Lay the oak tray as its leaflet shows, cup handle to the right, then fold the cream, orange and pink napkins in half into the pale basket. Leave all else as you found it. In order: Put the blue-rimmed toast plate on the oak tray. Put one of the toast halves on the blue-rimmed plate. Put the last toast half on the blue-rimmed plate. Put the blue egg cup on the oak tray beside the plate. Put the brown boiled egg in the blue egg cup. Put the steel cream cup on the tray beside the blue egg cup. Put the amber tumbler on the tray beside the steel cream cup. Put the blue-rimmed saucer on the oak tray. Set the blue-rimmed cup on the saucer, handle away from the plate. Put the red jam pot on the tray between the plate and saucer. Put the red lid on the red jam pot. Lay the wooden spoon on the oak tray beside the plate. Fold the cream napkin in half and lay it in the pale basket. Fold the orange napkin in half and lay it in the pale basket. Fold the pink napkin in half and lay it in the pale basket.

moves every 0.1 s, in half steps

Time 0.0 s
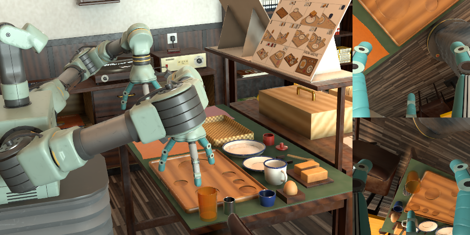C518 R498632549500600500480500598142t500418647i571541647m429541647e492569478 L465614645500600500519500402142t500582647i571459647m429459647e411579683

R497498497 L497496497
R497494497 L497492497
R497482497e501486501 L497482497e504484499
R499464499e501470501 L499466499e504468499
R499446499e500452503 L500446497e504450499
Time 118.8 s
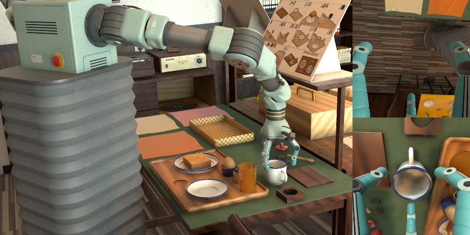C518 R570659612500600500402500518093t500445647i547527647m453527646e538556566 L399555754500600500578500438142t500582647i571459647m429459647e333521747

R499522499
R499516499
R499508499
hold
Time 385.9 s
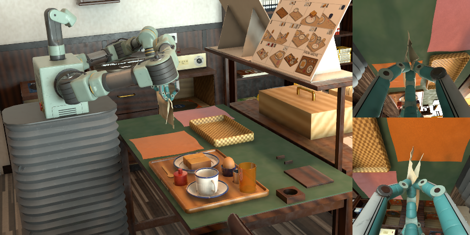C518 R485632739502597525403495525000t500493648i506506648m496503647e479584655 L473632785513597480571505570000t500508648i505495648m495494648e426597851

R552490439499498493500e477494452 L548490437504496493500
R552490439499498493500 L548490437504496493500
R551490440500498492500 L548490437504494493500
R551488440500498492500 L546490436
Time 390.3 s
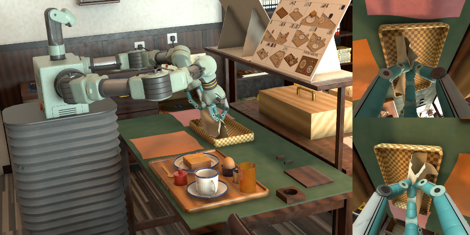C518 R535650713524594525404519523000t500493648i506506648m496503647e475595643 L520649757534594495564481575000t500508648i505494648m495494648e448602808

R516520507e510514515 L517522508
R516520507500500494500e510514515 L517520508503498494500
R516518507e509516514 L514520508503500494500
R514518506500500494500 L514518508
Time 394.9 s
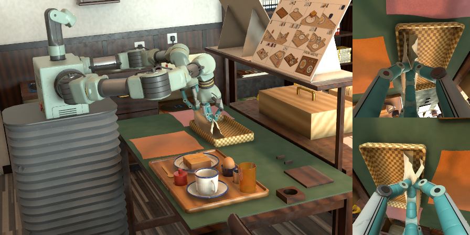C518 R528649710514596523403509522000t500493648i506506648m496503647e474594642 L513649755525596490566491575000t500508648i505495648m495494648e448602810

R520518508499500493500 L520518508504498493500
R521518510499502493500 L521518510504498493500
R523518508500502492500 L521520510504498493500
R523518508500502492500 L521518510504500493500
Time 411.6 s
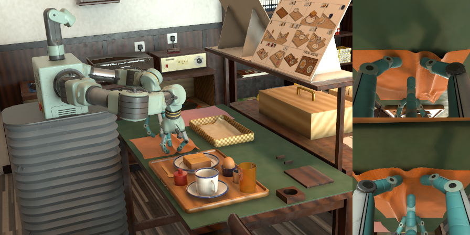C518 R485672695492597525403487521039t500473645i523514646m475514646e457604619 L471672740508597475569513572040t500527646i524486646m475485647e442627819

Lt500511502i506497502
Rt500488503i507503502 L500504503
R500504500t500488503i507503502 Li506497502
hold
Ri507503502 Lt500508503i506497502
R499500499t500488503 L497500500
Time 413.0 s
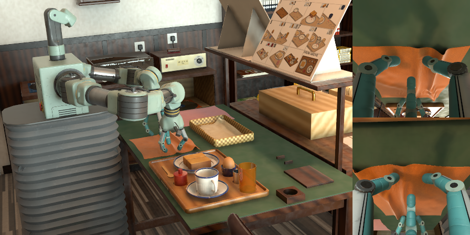C518 R484670695492597525403487521045t500468647i527515647m475514646e456604619 L470669739508597475568513572044t500531647i527485647m475485647e442626819

Rt500503499
hold
Rt500499500i501500499m498501500
L497498500t500501500i501500500m499499500
Ri501500500
R497500500 L497500500
R497504500 L497504500
R497508500 L497508500
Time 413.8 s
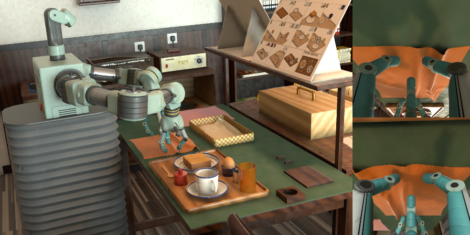C518 R484670695492597525403487521046t500469646i527515647m473515646e456604619 L470670739508597475568513572045t500531647i527485647m474485647e442626819

R499510501 L499510501
R499508501 L499510501
R499508501 L499508501
L497506500
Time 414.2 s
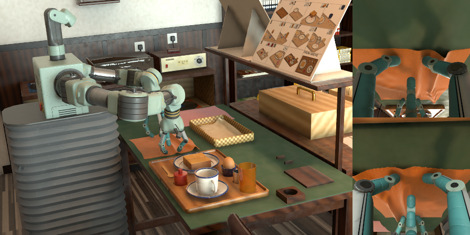C518 R484672695492597525403487521046t500469646i527515647m473515646e456604619 L471671739508597475568513572045t500531647i527485647m474485647e442627819

R497506500 L497506500
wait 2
R499506501 Lt500499500i499500500m501501500
Rt500504500i496498500m504498500 L499506501t500495500i496502500m504503500
R500506500 L500506503
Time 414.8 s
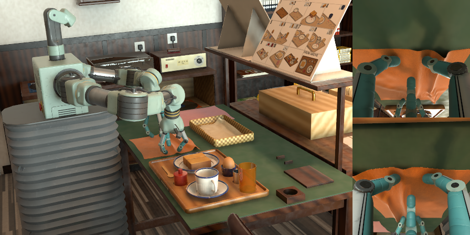C518 R484672695492597525403487521046t500469646i527516646m473515646e456604619 L471671739508597476569512572045t500531647i527484646m474485647e442627819

R503508500 L501506504t500495500m504503500
Rt500504500i496497500m504498500 L500508503t500495500i496503500m504502500
R501508501t500504500i497496500 L499508504t500496499i496503499m505502499
R503508500 L499508504t500489496i487509494m514508494
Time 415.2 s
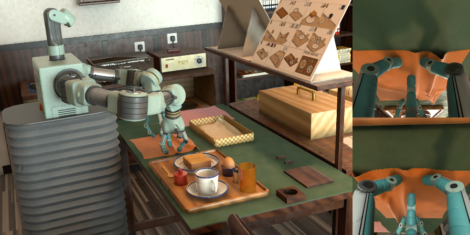C518 R485672695493597525403488521039t500473646i524517646m478513646e456604619 L471672740509597476568512572034t500526647i522486646m479488647e442627819

R503508500t500504500i497495500 L500508503t500482492i479513489m521512488
R503508500i497495500 L497506503t500483493m519511489
Rt500505498i493492497m508495497 L500500503t500506504i508496505m490494505
Rt500512495i484486492m518490492 Lt500512506
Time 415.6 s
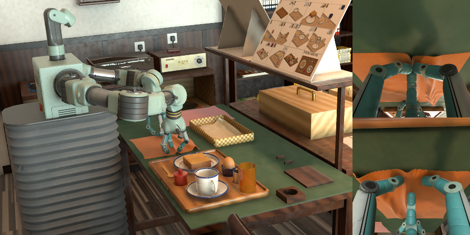C518 R486672695493597525403487521032t500477646i521516646m480512646e457605619 L472673741508597475569513572001t500512641i507496640m494498639e441628819

Rt500517493i479484488m522487488 Lt500513506i514491507
Rt500513495i485491492m515491492 Lt500511504i508495503
Rt500490505i511506506m487508506 Lt500510504i507495503
Rt500485507i516510509m483511509 L499498501t500510504i507496503
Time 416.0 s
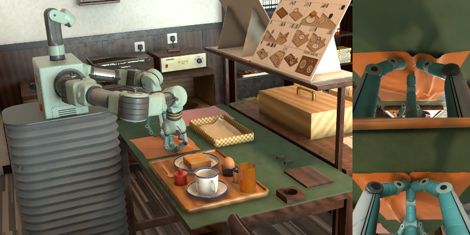C518 R485673695492597525403487521002t500488642i508504640m494503640e457605619 L472672740508597475569513572025t500519645i517490645m480488647e442627820

Rm483510508 Lt500511504i507496503
Rt500487505i508505504m493504503 L499500501i507496502
Rt500488504i507504503 Lt500509503i506497502
Rt500487504i507504503 Lt500509502
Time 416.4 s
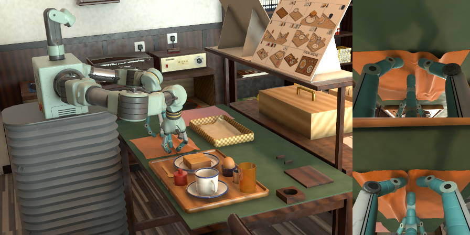C518 R485672695492597525403487521026t500480645i517510646m479512647e457605619 L471672740508597475569513572032t500524647i521488647m480488647e442627819

Rt500487504i508505503 L500506503
R501506499t500487504i508505503 L500510503
Rt500486504i508505503 L501512504
R503508497497500500500i508505503 L501514504t500506502
Rt500486504i509505503
R501510499 Li503499501
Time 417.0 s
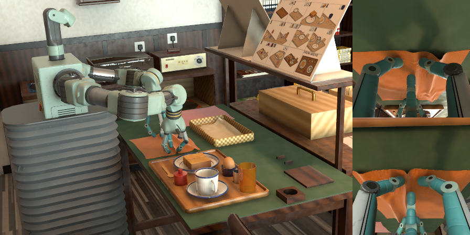C518 R485672695493597524403488521029t500478646i518512646m479512647e457605620 L472672740508596475569513572032t500524646i521487647m480488647e442627819

R500510497t500486504i509504503 Li503500501
Ri510504503
Rt500485504
Li503501501
Rt500493504i504501503m504498500 Lt500501502i500502501m504502500
R503510497t500501502i499498501m505497500 Lt500496501i497503501m505503500
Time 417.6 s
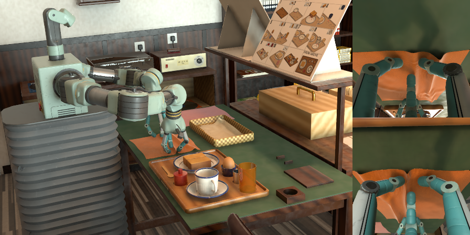C518 R485672695493597524403488521028t500478646i518512646m481511647e457605620 L472672741508597475569512572031t500523647i521486647m481489647e442627819

R504510496t500503501i498498500 L501514504i497503500
R506512497t500502500i497497499m504497498 L503514506t500495500i496505500
Rt500509496i487490494m513492493 L503516506i495506499
R503512497t500515493i480485488m521488487 L503516506
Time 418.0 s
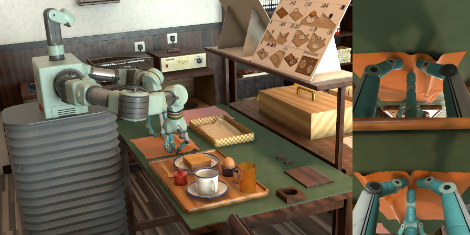C518 R487673695493597524403488521011t500485644i512508644m489506644e457605620 L473672742508597476569512572022t500518646i517487647m484491647e442627820

R501510499t500515493i480486487m520489487 Lt500497499i498505498m504503498
R499504499t500510496i488492493m512493493 Lt500492497i491509495m513507494
Rt500505498i493495496m507496496 Lt500487494i485512491m519511489
Rt500502500i496497499m504497499 L494510500t500490495i488509493m514508491
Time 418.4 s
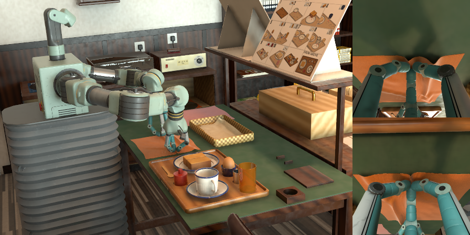C518 R487673694493597524403487521000t500490642i506505641m495503641e457605620 L473673742508597476568512572000t500509642i508495641m496498641e441627820

Rt500500501i499498500m502499500 Lt500495498i495503497m505503497
Rt500498501i501499501m499500501 Lt500500501i500500501m501500501
Rt500497502i502500502m498501502 Lt500502502i502499502m498499502
Ri503501502m497502502 Lt500503502i504498502m497498502
Rt500496503i504501502m497502502 Lt500503502i503498502m497499502
Rm497502502 Li504498502m497499502
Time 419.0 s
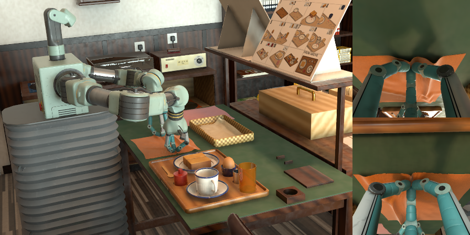C518 R487673694493597524403488521003t500491643i508505644m492505644e457605620 L473673742508597475569512572003t500510643i510494643m493496644e441628820

Rt500495503i504501502 Lt500504503m497499502
R497504500t500498502i500499501m502499500 L497506500t500501502i501500501m501501500
R500504503t500502500i495496498m508495496 Lt500497500i495503498m507504496
Rt500506498i489493494m513492492 Lt500493497i490506494m513507492
Rt500507497i489493493m512493492 L497506500t500493497
